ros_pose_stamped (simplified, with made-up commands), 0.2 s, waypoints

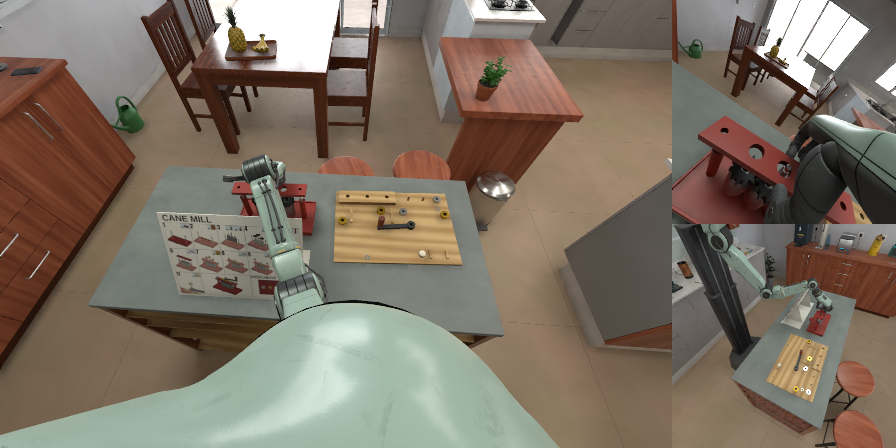R 686 358 169, 1 8 -100, 99 13 2, 27, tips 22 25 130, 22 87 131, 8 54 76, -14 52 67. Base. Head 11 56. Camera 102 15 905, 55 11 -83, 19 -98 0
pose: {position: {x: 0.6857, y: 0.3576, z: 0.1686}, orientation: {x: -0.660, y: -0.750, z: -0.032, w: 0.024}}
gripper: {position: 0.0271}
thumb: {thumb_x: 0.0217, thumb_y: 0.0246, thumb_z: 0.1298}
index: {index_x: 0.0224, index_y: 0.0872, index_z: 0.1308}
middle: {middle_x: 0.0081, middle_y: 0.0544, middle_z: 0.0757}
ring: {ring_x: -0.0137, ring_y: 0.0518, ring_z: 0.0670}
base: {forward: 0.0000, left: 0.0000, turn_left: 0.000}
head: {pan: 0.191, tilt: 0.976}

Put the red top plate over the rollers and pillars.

pose: {position: {x: 0.6845, y: 0.3549, z: 0.1697}, orientation: {x: -0.653, y: -0.756, z: -0.036, w: 0.030}}
gripper: {position: 0.0117}
thumb: {thumb_x: 0.0244, thumb_y: 0.0481, thumb_z: 0.1205}
index: {index_x: 0.0261, index_y: 0.0650, index_z: 0.1212}
middle: {middle_x: 0.0082, middle_y: 0.0544, middle_z: 0.0756}
ring: {ring_x: -0.0137, ring_y: 0.0518, ring_z: 0.0669}
base: {forward: 0.0002, left: 0.0000, turn_left: 0.000}
